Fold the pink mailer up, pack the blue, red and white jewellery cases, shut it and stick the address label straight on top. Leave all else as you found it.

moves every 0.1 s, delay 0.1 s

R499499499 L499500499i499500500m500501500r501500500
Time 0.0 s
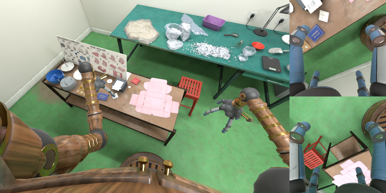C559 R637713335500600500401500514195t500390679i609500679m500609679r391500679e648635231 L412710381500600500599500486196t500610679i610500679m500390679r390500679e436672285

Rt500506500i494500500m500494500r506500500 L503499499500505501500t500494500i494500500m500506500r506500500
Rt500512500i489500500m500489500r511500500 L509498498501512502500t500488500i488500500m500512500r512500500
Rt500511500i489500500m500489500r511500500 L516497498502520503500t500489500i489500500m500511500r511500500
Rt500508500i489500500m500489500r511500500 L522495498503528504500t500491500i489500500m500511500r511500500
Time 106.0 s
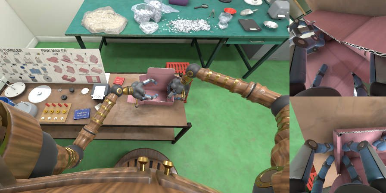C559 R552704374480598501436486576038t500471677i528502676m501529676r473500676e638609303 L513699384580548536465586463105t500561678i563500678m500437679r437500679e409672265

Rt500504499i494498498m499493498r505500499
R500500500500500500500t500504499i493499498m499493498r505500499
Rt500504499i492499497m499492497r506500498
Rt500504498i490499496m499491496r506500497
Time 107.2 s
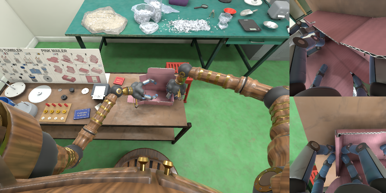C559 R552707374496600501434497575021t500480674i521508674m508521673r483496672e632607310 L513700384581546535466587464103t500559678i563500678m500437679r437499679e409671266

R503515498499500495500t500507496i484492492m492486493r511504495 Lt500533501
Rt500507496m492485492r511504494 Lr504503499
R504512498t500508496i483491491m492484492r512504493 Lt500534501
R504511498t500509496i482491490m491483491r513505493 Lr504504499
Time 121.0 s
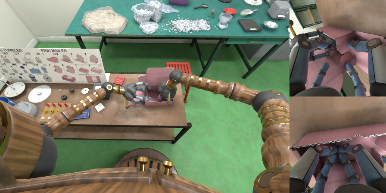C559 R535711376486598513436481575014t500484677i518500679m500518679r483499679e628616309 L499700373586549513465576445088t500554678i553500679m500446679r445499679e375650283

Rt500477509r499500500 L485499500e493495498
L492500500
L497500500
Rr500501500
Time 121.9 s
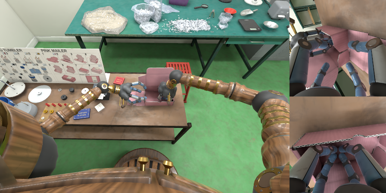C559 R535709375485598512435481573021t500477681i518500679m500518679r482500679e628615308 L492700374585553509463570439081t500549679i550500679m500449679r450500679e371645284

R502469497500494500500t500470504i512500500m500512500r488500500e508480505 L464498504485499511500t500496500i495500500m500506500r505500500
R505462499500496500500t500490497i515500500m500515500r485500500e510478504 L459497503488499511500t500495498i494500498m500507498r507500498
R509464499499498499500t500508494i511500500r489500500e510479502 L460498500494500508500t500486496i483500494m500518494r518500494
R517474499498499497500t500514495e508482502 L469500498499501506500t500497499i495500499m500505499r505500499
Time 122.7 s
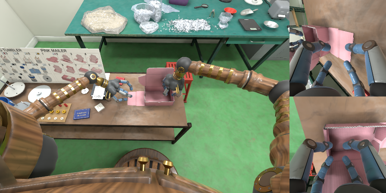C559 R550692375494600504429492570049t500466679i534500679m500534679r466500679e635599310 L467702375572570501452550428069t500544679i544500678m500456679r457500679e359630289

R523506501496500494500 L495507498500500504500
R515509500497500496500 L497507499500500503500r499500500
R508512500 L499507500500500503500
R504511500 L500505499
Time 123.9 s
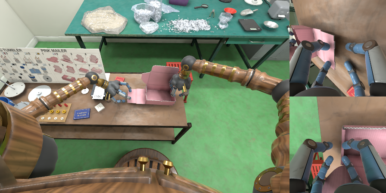C559 R559696376499600500428499570047t500466679i533498678m499532678r466500679e636599310 L465706375567574501449547428069t500545679i545500679m500456679r455500679e359629292

Rm502504503 L504500499
Ri502505502 L509500499
L516499499
Ri502505502m501505502 L521499500e507501512
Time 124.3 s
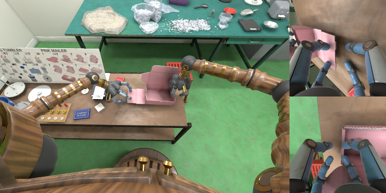C559 R559696376498600500428499570047t500466679i533499679m500532679r466500679e636599310 L469706375567574500449547428069t500545679i545500679m500456679r455500679e361630293

L520500500
R499507498m501505502 L515500500
R497503498 L508499500
R496498499t500501500i501504502m501503502
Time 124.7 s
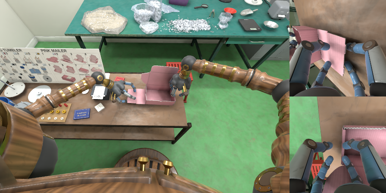C559 R559695376498600500428499570048t500466679i533500679m500534679r466500679e636599310 L475707375567574500448547428069t500545679i545500679m500456679r455500679e363631297

R492491499t500506500i494500500m500494500r506500500e495495507 L501499499
R484484498501500500500t500512500i488498499m499487499r512500500e493491510
R478485497503500502500t500512500i484497499m499485499r512500500
R474494497504500505500i493499499m499488499r511500500
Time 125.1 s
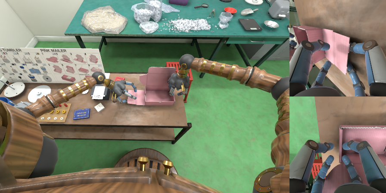C559 R554691375499600501428499570033t500475679i527501680m500527680r473500679e634597312 L475707375567574500449547428070t500545679i545500679m500456679r455500679e363630296

R472501497505501507500t500505499i494500499r506500499
R472503497506501507500t500504498i493500497m500494497r506500497
R475506496505500507500t500512494i481500491m500484491r516500491
R479509497504500506500t500503499i495500498m500495498r505500498e496514497
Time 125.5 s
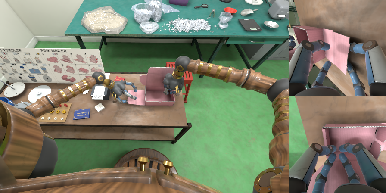C559 R540692375488599509430486570010t500485677i513500676m500514676r485500676e633603310 L475707375567574500449547428070t500545679i545500679m500456679r455500679e363631296

R486516498503500504500t500507496i490500494m500488494r511500494e495513498
R492522498502500502500t500506497i491500494m500489494r510500495e494514498
R496525498t500498501i501500501m500502501r498500501
R499525499i503501502r496501502
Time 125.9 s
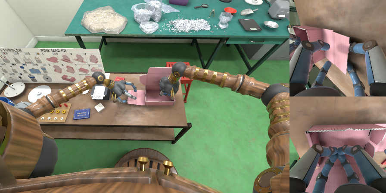C559 R535699374485598511430481569004t500487675i511499675m500511675r489499675e631609310 L475707375567574500449547428070t500545679i545500679m500456679r455500679e363631296

R500524499t500495503i507501504m500507504r494501504
R500523499
R500520498i504500502r497500502
R501516499e496507499
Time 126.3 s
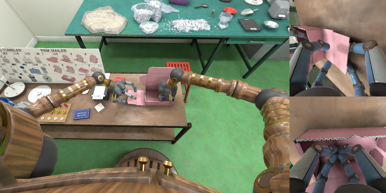C559 R535710374485598511430481569015t500483678i517500678m500517679r483500678e628614308 L475707375567574500449547428070t500545679i545500679m500456679r455500679e363631296

R501511499e497504500
Rt500495503e497505500
Rt500494504
R500510500500500501500t500493505i501499501r498498502
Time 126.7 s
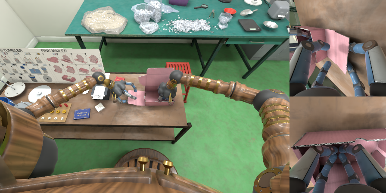C559 R535711375485598512430481569012t500487676i517501678m500518679r483501678e628614309 L475707375567574501449547428070t500545679i545500679m500456679r455500679e363631297

Rt500492505
Rt500491505i501498501
Rt500490506r498497502 L504497499500500498500
Rt500489506r497497502 L509493499500500495500
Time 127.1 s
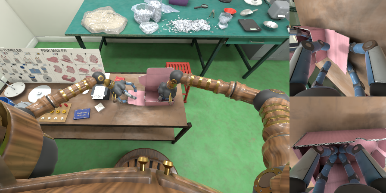C559 R535711375485598512430481569012t500487677i517501679m500518679r483501678e628614309 L475706375567574501449547428070t500545679i545500679m500456679r455500679e363631297

Rt500488506 L510486499500499492500
L508478500501499489500
Rt500487507 L508473500501500486500t500499500
Rt500486507r496497502 L511472499500500483500
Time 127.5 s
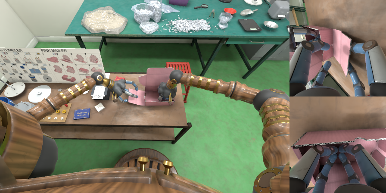C559 R535711375485598512430481569012t500486677i517500679m500518679r483501678e628614309 L480697375578562501458555428070t500545679i545500679m500456679r455500679e365636291

Rt500485507 L514474499500500482500e513521483
L517477498500500482500e517523485
Rt500484507 L517482498500500484500e518522487
Rt500483508r495497503 L513488497500500488500
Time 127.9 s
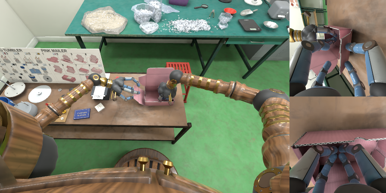C559 R535711375485598512430481569012t500486677i517499679m500518679r483500678e628614310 L486688375591542502472564428069t500544679i545500679m500456679r454501679e371646284

Ri502500501 L508493498500500493500
Rt500482508r495497502 Lr502499500
Ri501500500 L501499500
Rt500481508r494498502
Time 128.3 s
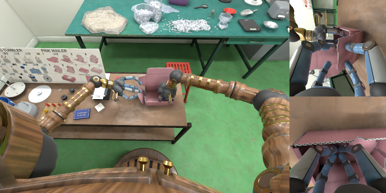C559 R535711375485598512430481569013t500485677i518499679m500518679r483499679e628614310 L488685374594534502477566428069t500544679i545500679m500456679r454501679e373648282

Lr502498499
Rt500480509i500501500 L505499500500500498500
L510497500501500497500
Rt500480509 L517496499501500495500
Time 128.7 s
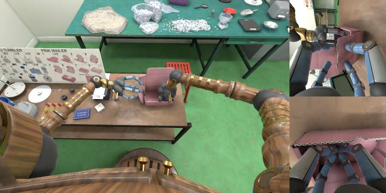C559 R535711375485598512430481569013t500485677i518500679m500518679r482499679e628614310 L491684374595531502479567429069t500544679i545500679m500456679r456500678e375650282

Rt500479509i499500500r495499503 L524495500500500493500r501499500
Rr495500503 L527497500500500493500e519512505
L526500500500500495500r501500500
L518503500500500496500
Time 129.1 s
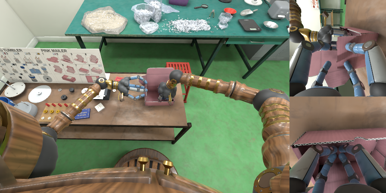C559 R535711375485598512430481569014t500484677i518500679m500518679r482498679e628614310 L502683374597523501485568429068t500544679i545500679m500456679r457499678e382654283

Rt500479509r495501503 L509504500500500496500t500501500r499501500
L498507500
Rr495502502 L489512499500499500500
L486518499500499502500t500503501
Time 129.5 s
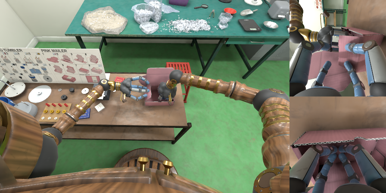C559 R535711375485598512430481569014t500484677i518500679m500518679r482499679e628614310 L499687375598521502487568428067t500542678i545500679m500456679r456500678e384657282

L489521499500500503500
Rr495502502 L493521499t500505502e500500501
Rt500478509 L497517499501500502500
Rr496502502 L499510500m500499500r499501501
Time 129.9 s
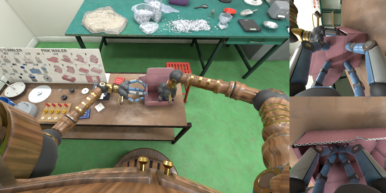C559 R535711375485598512430481569014t500485677i518500679m500518679r482499679e628614310 L497694374597523502485568429071t500546679i545500679m500456679r456500678e384657281

Lt500499500
hold
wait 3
Rr497502502
R502511499t500477510
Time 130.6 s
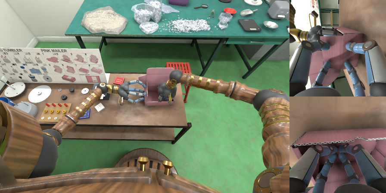C559 R535711375485598512430481569014t500484678i518500679m500518679r481501679e628614310 L496695374597524502485569429071t500545679i545500679m500455679r455500679e385657281

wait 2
R501511499 L501500499500500501500t500499499i499500500
Rt500477509 L503500499500500506500
Rr498501501 L505500500499500513500t500499500
L507500500499500521500
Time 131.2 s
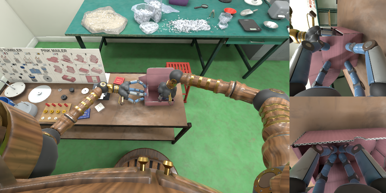C559 R535711375485598512430481569014t500484678i518500679m500518679r481501680e628614310 L497695374594533502478566428070t500544679i544500679m500455679r455500679e381654284

R502511498r499500501 L508501500499501527500t500499500i499500500m500502500r503500500
L509501499499501528500t500497499i496500499m499504499r505500499
L509502500500500527500t500487495i482500494m499519493r519500493e488451558
Rr499500500 L508503500500500524500t500476490i467500485m499535484r533500484e499457554
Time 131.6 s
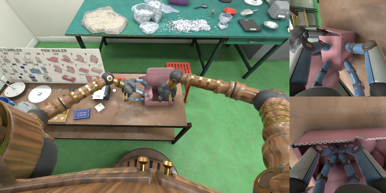C559 R535711375485598512430481569014t500484678i518500679m500518679r481501680e628614309 L500697374571570501451550428051t500536676i535499676m500465675r467501675e371634305

L507503500499500522500t500474487i464500480m499539480r536500480
Rr500499500 L506504499499500519500t500487494i479501490m500519491r520499490
L507504499500500515500t500502502i502501503m500498503r503497500
L506504499500500512500t500504506i506499508m502493508r495498507
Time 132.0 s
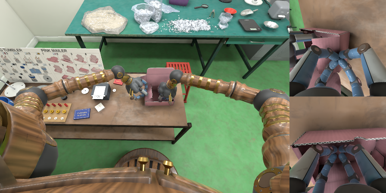C559 R535711375485598512430481569014t500484678i518500679m500518679r481501680e628614309 L501699375552585501441537428010t500519668i511501664m499489664r489502664e375621322

L505506499500500510500t500507506i511499509m501489509r490498508
Rr501499500 L504507499499500508500t500513508i525499515m501476515r475498515
L505509499499500506500i530499516m501471516r469497516
Rr501499499 L501500500500500500500i534499516m501467516r465498516
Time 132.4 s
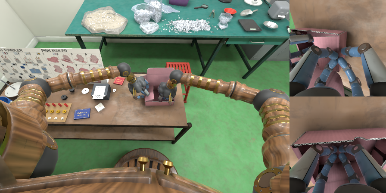C559 R535711376485598512430481569014t500484678i518500679m500518679r482501680e628614310 L501698375542591501437530428032t500532678i519500671m500481672r484501669e379617329

Rr501499499 Li532499513m500469512r464497515
Li518500505m500487504r469498512
Rt500477509 Lm500505498r501500499
R502510499 Li501501500m500512496r512501496
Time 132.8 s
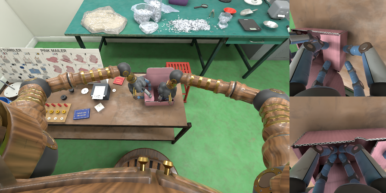C559 R535711375485598512430481569013t500485677i518500679m500518679r483500679e628614309 L501698375543590501437531428062t500535679i551499684m501453683r452499683e378618327

Rt500476509 Li488501496m499514495r513501496
Li485501495m499511496r507501498
R502511499 Li487500496m499509497
hold
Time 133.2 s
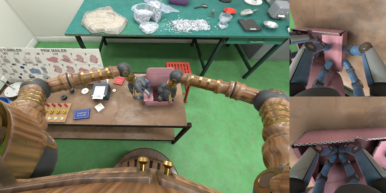C559 R535711375485598512430481569014t500484677i518500679m500518679r483500678e628614309 L500698375544590501438531428050t500535679i538500680m501465678r464500679e378618327

Rr499501501 L501502499
R502513498t500477510 L502506498499500502500
R502515498 L502510497499500504500
L502508497
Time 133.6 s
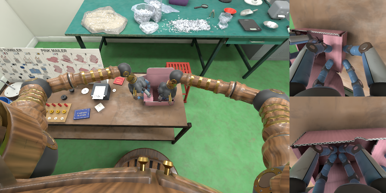C559 R535711375485598512430481569014t500484677i517500679m500518679r483500678e628614309 L501700375542591501437530428048t500535679i535500679m500467678r465500679e380618328

Lm499503500
Rr498500501 Lm499502500
hold
hold
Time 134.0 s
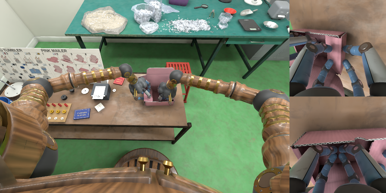C559 R535711375485598512430481569013t500485677i517500679m500518679r483500678e628614309 L501701374541591501437529428048t500535679i535500679m501467678r465500679e380618329

Ri501499500 Lm498501500
R502513498t500476511
R502512498
Rt500475511 Lm497501501
Rr498499502 Lm497500501
hold
